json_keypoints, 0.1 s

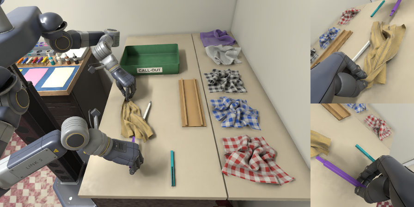R 466 -312 48, -1 1 -100, 99 12 0, 5, tips 15 36 125, 21 57 126, 3 56 126, -13 48 121, -27 50 109. L 400 34 34, 2 -12 -99, -86 50 -7, 0, tips 14 -44 123, 22 -52 126, 2 -49 127, -12 -47 121, -28 -49 109. Base. Camera 602 -637 641, -7 71 -70, 100 4 -7
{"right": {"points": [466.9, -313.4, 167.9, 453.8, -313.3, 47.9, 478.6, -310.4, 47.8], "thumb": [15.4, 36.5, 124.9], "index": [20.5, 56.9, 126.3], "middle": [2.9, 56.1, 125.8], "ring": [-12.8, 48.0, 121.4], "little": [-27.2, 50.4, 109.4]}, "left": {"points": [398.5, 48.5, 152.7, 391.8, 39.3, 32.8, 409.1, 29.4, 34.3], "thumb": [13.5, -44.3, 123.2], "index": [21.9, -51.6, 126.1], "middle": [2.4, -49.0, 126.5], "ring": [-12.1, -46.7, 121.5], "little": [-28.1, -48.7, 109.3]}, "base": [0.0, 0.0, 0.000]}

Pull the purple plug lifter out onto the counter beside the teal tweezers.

{"right": {"points": [483.2, -326.7, 167.0, 473.4, -323.9, 47.0, 493.3, -321.9, 47.1], "thumb": [18.0, 64.5, 113.3], "index": [20.1, 40.4, 120.0], "middle": [4.1, 46.8, 121.4], "ring": [-12.8, 48.4, 121.4], "little": [-27.5, 50.9, 109.4]}, "left": {"points": [398.5, 48.7, 152.7, 391.8, 39.5, 32.9, 409.1, 29.5, 34.3], "thumb": [20.3, -78.5, 102.7], "index": [18.6, -27.6, 113.9], "middle": [5.6, -35.3, 118.8], "ring": [-12.1, -47.5, 121.7], "little": [-27.9, -49.4, 109.3]}}
